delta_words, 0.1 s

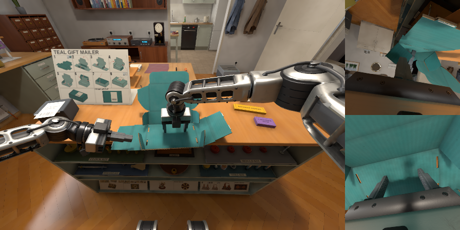R 11 399 348, -1 99 14, 100 0 6, 79. L -164 354 264, 90 42 14, -15 -1 99, 0. Base. Head 0 42. Camera 415, 0 67 74, 100 0 0

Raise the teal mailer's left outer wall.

R down 11 tipaway 0 open 1 L left 9 down 9 near 14 tipaway 1 ccw 8 tipright 3 B500500500 E501499
